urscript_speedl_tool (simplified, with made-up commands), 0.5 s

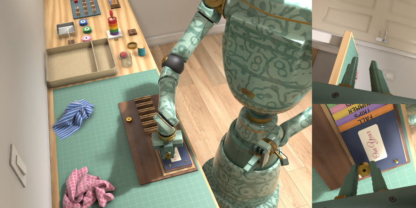R -6 1056 789, 1 100 1, 100 -1 9, 24. L 285 1054 704, -70 10 -71, -7 -99 -7, 24. Base. Camera 1125, -4 70 71, 100 5 0

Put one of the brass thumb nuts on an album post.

right: speedl(in_tool([-0.004, 0.004, 0.000, -0.01, -0.01, -0.01]), a=5)
right: rq_move(220)
left: speedl(in_tool([0.000, 0.000, 0.000, 0.00, 0.00, 0.00]), a=5)
left: rq_move(200)
set_base([0.000, 0.000, 0.000])
